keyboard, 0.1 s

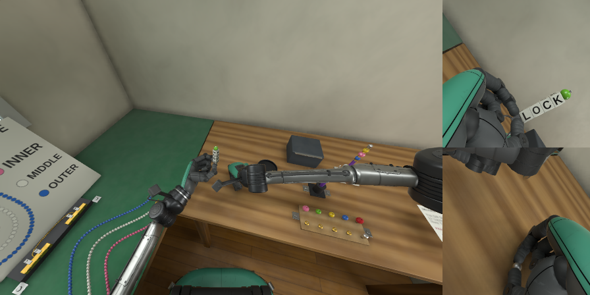R 50 525 306, 0 100 1, -26 -1 97, 1, tips 18 34 106, 19 56 108, 6 44 64, -10 41 58, -22 41 52. L -12 388 304, 95 -19 25, 26 0 -97, 0, tips 18 -37 106, 19 -56 109, 7 -44 67, -10 -42 60, -22 -41 54. Base. Head 0 38. Camera 1280, 0 72 69, 100 0 0

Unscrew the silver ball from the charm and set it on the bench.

R> x1 index 0 1 1
